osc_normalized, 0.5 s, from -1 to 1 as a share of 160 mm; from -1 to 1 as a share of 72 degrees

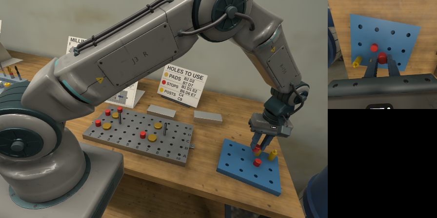R 386 -531 112, 1 -1 -100, -8 100 -1, 22. Base. Camera -131 -283 552, 80 15 -58, 25 -96 9

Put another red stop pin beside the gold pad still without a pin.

[0.110, 0.705, 0.118, -0.002, 0.001, -0.020, 0.79, 0.000, 0.000, 0.000]
